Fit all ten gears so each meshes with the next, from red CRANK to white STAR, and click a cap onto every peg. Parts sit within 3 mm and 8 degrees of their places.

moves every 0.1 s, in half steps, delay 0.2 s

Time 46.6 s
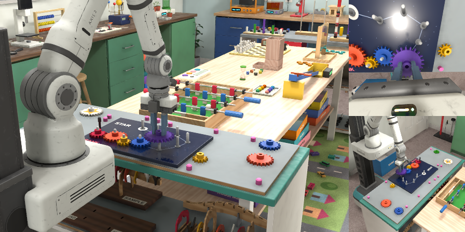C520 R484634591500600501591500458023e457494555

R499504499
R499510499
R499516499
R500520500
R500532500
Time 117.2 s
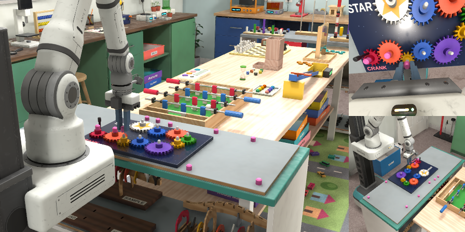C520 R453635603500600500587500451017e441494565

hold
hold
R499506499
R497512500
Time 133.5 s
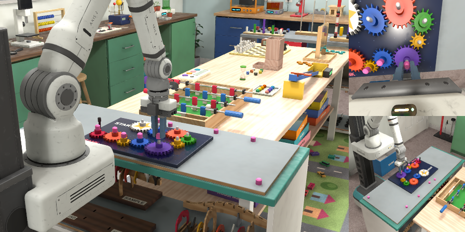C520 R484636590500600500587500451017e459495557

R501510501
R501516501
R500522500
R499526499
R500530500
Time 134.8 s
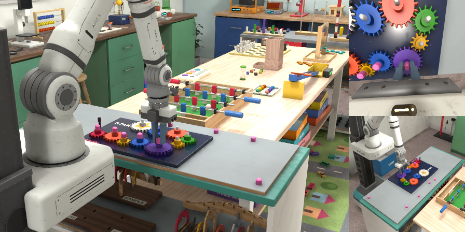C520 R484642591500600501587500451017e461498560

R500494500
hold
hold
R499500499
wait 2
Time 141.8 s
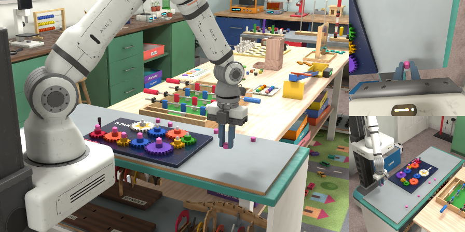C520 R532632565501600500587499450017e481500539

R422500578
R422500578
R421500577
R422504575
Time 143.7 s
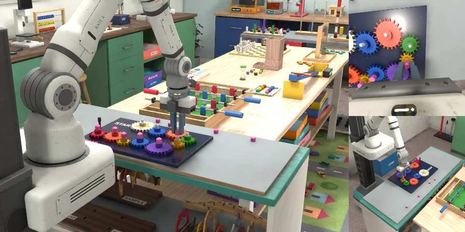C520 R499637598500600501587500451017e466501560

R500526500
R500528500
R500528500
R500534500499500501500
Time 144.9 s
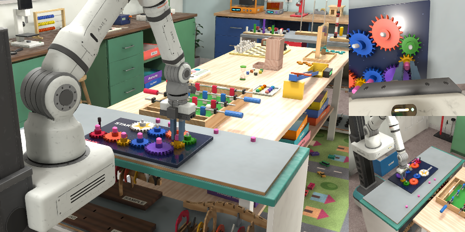C520 R499642598500600500587500451017e468503561

hold
hold
hold
R500492500
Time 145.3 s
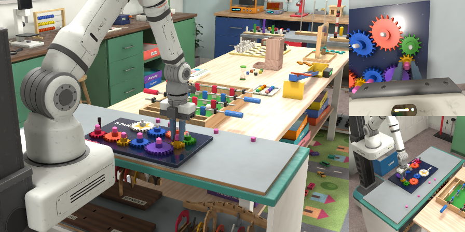C520 R499641598500600501587500451027e468503561

R501476499
R503456500
R509438502
R520442507
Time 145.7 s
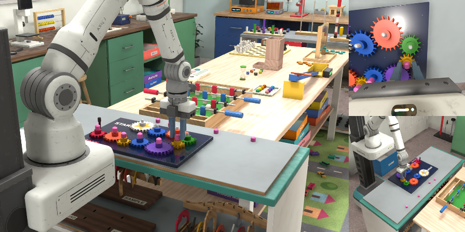C520 R499638598500600501587500451027e466500559

R538466512
R561490519
R585500528
R601500531
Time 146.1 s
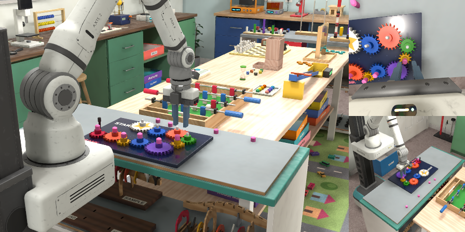C520 R504629599500600501587500451027e466499556

R607500534
R610500536
R610502536
R610502533
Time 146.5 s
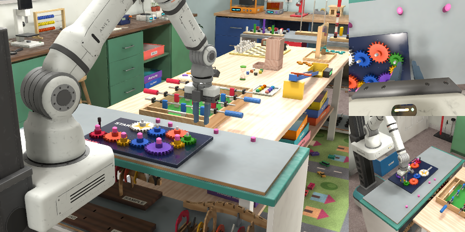C520 R525628605500600500587500451027e477508559

R610502533
R608508535
R605518535
R595536531
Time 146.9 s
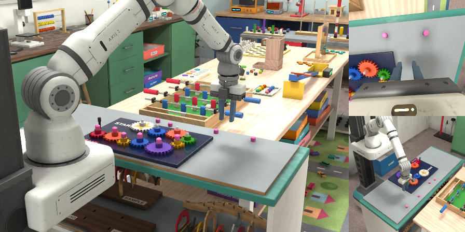C520 R544629611500600500587500451027e485518561

R579556525
R555564517
R527556508
R507534504
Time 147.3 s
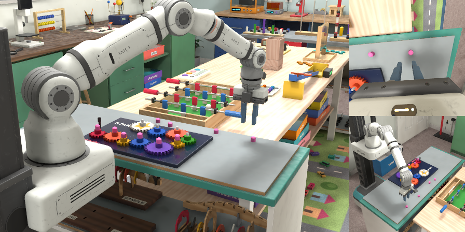C520 R563635617500600500587500451027e496539565

R501516501
hold
R500502500
hold
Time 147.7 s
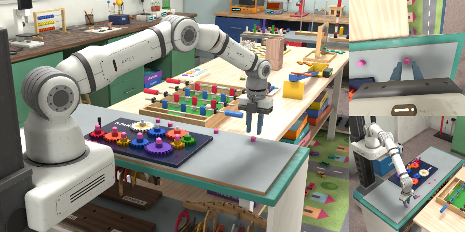C520 R567643618500600500587500451027e499548566

hold
hold
R500512500
R500524500
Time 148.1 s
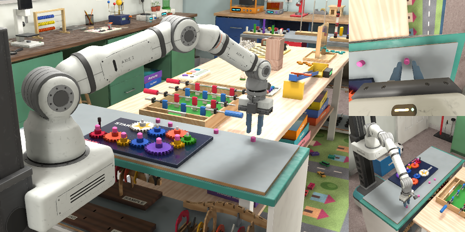C520 R567644618500600500587500451027e499548566

R499534499
R500530500
R499518499
R500506500
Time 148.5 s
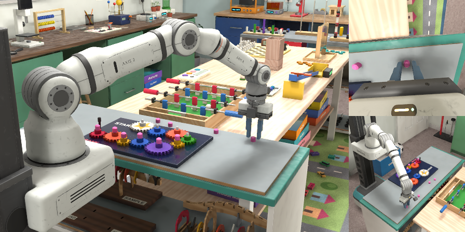C520 R567648618500600500587500451027e499551567

hold
hold
hold
R500500500500500500473
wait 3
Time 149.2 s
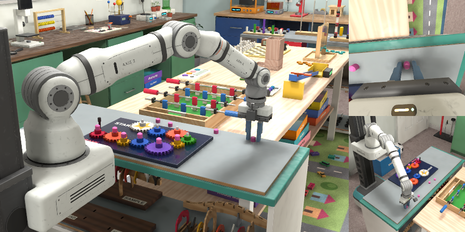C520 R567650618500600500587500451027e500552567

hold
hold
R500492500
R497478500
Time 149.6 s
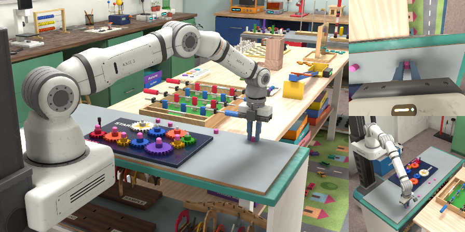C520 R567650618500600500587500451017e500553567

R489454498
R473432494
R450424490
R425434484
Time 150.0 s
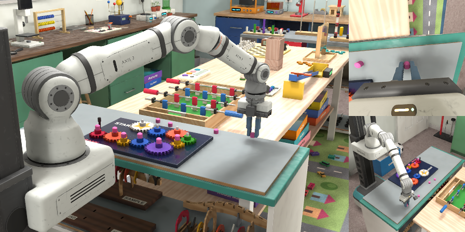C520 R566644618500600501587500450017e499549566

R407454478
R397472477
R394486478
R392496476
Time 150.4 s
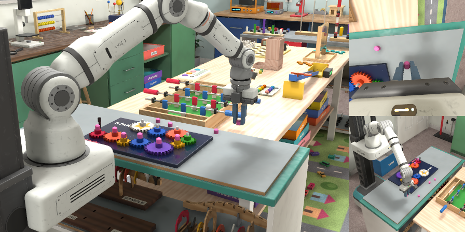C520 R550633615501600501587500450017e491528564

R392500476
R392500476
R394502478
R400508477
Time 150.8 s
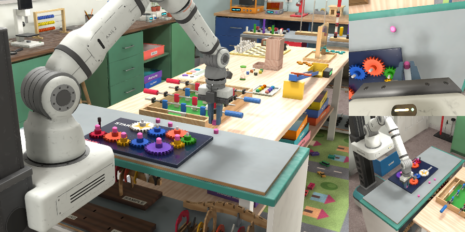C520 R529632611501600501587500451017e480513562

R420514482
R446518489
R473514494
R489510498
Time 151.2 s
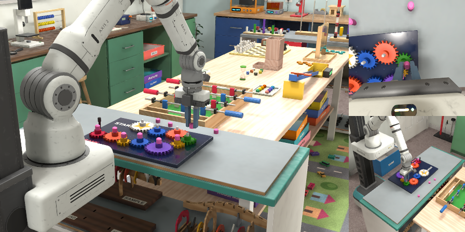C520 R510634607501600501587500451017e470505562

hold
R500502500
hold
hold
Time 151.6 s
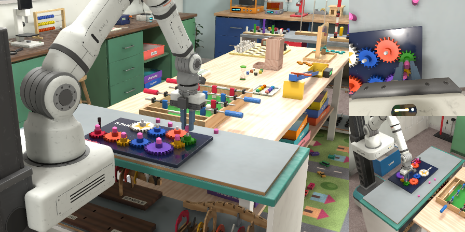C520 R508636607500600500587500451017e469505563

hold
R501506499
R500510497
R499518499
R499522499
R500528500
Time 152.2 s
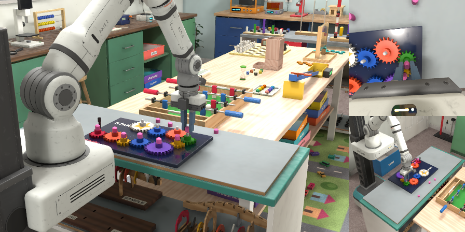C520 R508637607500600500587500451017e470506563

R501530499
R500530500
R501536499
hold
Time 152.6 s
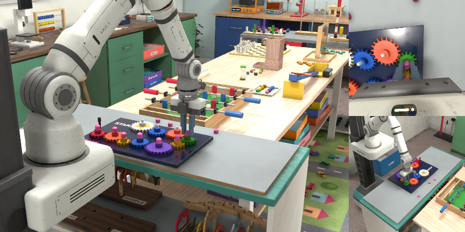C520 R508640607500600501587500451017e471508565

R500526497
R500512497
R500500497
R500496497
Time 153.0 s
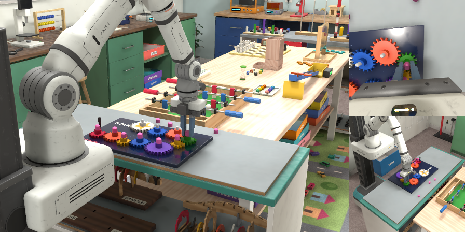C520 R508641607501600501587500451018e472509565

hold
hold
R500496500
hold
R500500500
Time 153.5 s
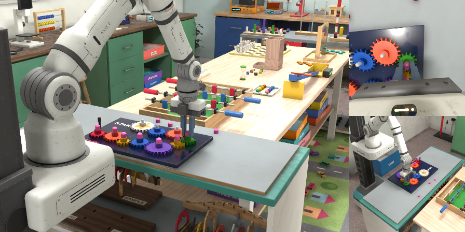C520 R508641607500600501587500450017e471508565

hold
hold
hold
R500500500500500500510
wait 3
R500494500
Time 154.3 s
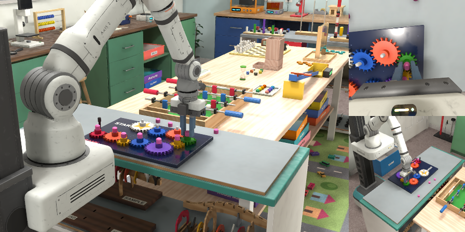C520 R508641607500600501587500451027e471508565

R500478500
R503462503
R508454509
R520462523
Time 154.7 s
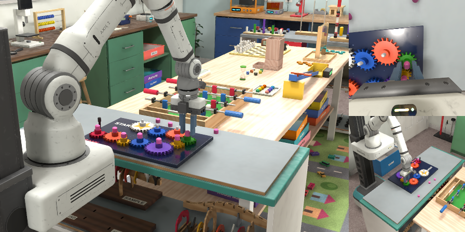C520 R508639607500600501587500451027e471507564

R535478542
R550494558
R564500573
R571504580
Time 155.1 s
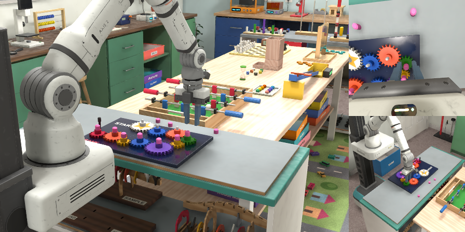C520 R513632612500600501587500450027e470506563

R573510581
R568522577
R561538570
R546548554
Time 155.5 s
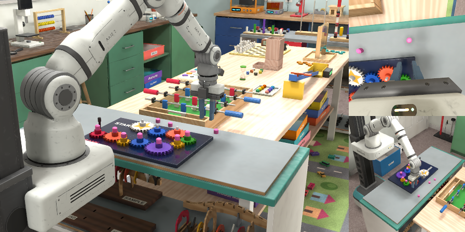C520 R527633628500600500587500450027e477518570

R526546531
R511534512
R503518503
hold
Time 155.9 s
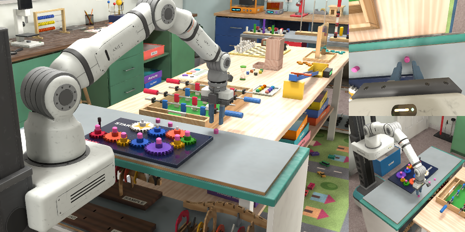C520 R535642637500600500587500450027e483535577

hold
R499500499
hold
hold
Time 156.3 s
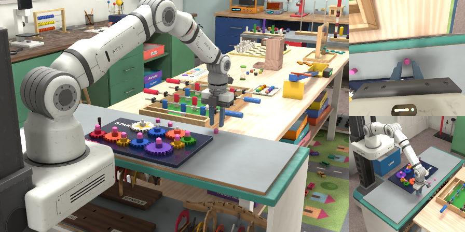C520 R536644637500600500587500450027e483537578

hold
R500512500
R500524500
R500532500
R500528500
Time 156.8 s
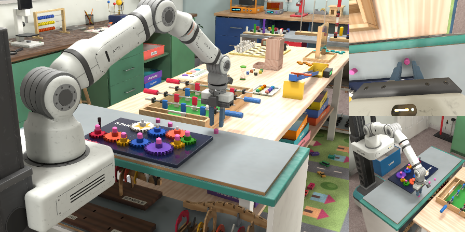C520 R535645637500600500587500450027e484538578

R499518499
R499508499
hold
hold
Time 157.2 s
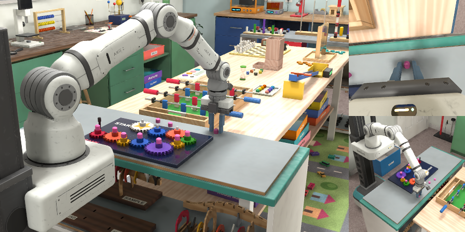C520 R536650637500600500587500450027e484541579

hold
R500498500500500500473
hold
hold
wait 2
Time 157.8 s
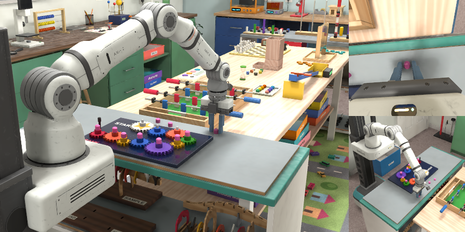C520 R535650637500600500587500450021e484541579

hold
R500492500
R499478499
R488454495
R472430486
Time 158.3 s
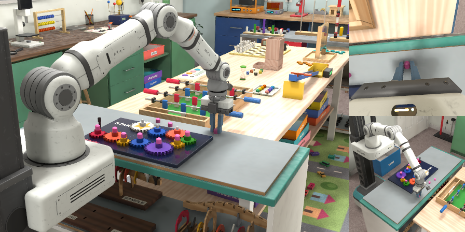C520 R535650637500600500587500450017e484540579

R451422477
R429432466
R411456458
R400476453
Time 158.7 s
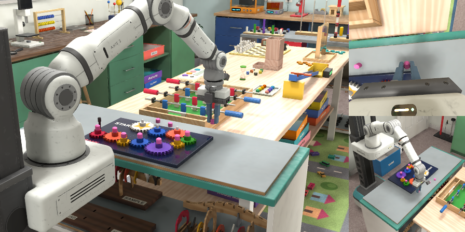C520 R529636634501600501587500450017e477524574

R400492453
R404502454
R421510462
R448518475
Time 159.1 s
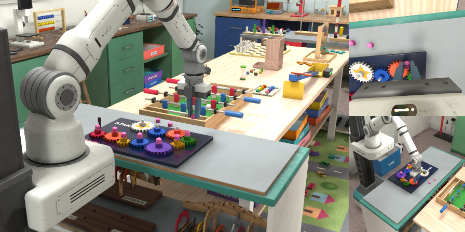C520 R511632627501600501587500451017e469512571

R474518487
R490512496
R499504499
R500502500
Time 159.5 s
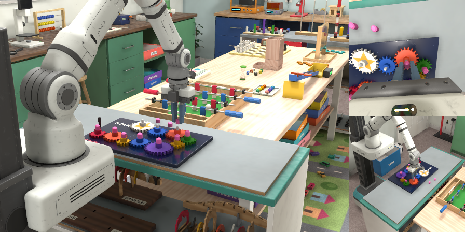C520 R500635621501600501587500450017e464508570

hold
hold
hold
R500504500
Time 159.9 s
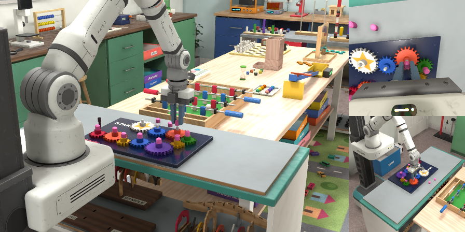C520 R499636621500600500587500450017e464508570

R500510500
R500516500
R500522500
R500528500
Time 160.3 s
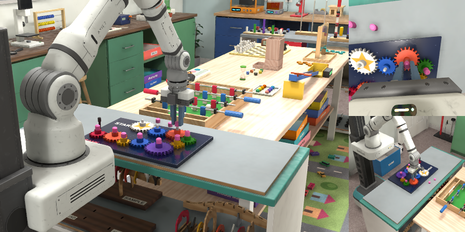C520 R499637621500600501587500451017e464509571

R500532500
R500530500
R500536500
hold
